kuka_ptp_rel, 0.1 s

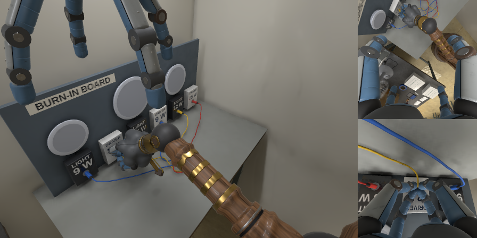R joints -71 58 71 80 -41 -55 -63, 857 201 62, 71 19 -67, 28 81 52, 3, tips 0 -14 177, 14 2 177, 1 9 174, -10 -2 175. L joints 56 117 -68 94 -60 108 -41, 619 280 501, 0 0 -100, 0 -100 0, 195, tips 0 110 179, 110 0 179, 0 -110 179, -110 0 179. Torso joints 247. Camera 347 397 616, 57 -55 -60, -68 -73 2

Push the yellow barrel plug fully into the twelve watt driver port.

R: PTP_REL {A1 -0.27, A2 0.14, A3 0.33, A4 0.31, A5 -0.08, A6 0.03, A7 -0.26}
R: GRIP(19.9)
R: SET_thumb({thumb_x 0.0, thumb_y -5.1, thumb_z 2.5})
R: SET_index({index_x 7.0, index_y -0.3, index_z 3.5})
R: SET_middle({middle_x 0.2, middle_y 6.7, middle_z 3.2})
R: SET_ring({ring_x -6.8, ring_y 0.2, ring_z 3.1})
L: PTP_REL {A1 0.07, A2 0.03, A3 0.07, A4 0.13, A5 0.05, A6 -0.02, A7 0.08}
